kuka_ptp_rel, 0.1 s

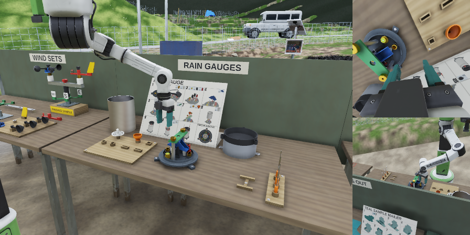R joints -30 83 117 101 -77 -65 127, 711 -141 144, 0 0 -100, 38 92 0, 61. Torso joints 542. Base. Camera -285 -599 548, 88 35 -33, 37 -93 0

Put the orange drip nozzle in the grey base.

PTP_REL {A1 -3.87, A2 -0.26, A3 0.78, A4 0.16, A5 0.48, A6 0.44, A7 -3.51}
GRIP(63.5)
SET_torso({t1 1.1})
